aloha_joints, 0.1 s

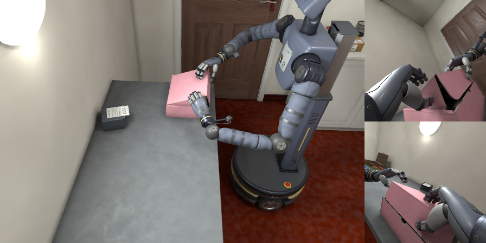R joints 41 47 -59 123 23 -36 61, 508 -31 938, 26 56 -79, 80 33 50, 61, tips 15 10 125, 21 85 126, 4 87 125, -12 91 122, -27 84 109. L joints 16 30 -12 86 134 -56 -78, 550 147 934, 26 -89 -38, -34 29 -90, 43, tips 15 -18 124, 21 -76 125, 4 -76 125, -13 -77 122, -28 -78 110. Torso joints 663. Base. Camera 581 1270 1879, 3 -71 -70, -100 -5 1
[0.285, 0.530, -0.209, 1.496, 2.344, -0.982, -1.360, 0.45, 0.015, -0.018, 0.124, 0.021, -0.076, 0.125, 0.004, -0.076, 0.125, -0.013, -0.077, 0.122, -0.028, -0.078, 0.110, 0.717, 0.823, -1.032, 2.152, 0.394, -0.624, 1.067, 0.63, 0.015, 0.010, 0.125, 0.021, 0.085, 0.126, 0.004, 0.087, 0.125, -0.012, 0.091, 0.122, -0.027, 0.084, 0.109, 0.663, 0.000, 0.000, 0.000]

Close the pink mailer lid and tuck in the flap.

[0.285, 0.528, -0.210, 1.496, 2.345, -0.981, -1.360, 0.44, 0.016, -0.019, 0.124, 0.021, -0.076, 0.125, 0.004, -0.076, 0.125, -0.013, -0.077, 0.122, -0.028, -0.078, 0.110, 0.709, 0.820, -1.030, 2.146, 0.384, -0.613, 1.066, 0.47, 0.015, 0.016, 0.125, 0.021, 0.083, 0.126, 0.004, 0.085, 0.125, -0.012, 0.090, 0.122, -0.027, 0.083, 0.109, 0.663, 0.000, 0.000, 0.000]
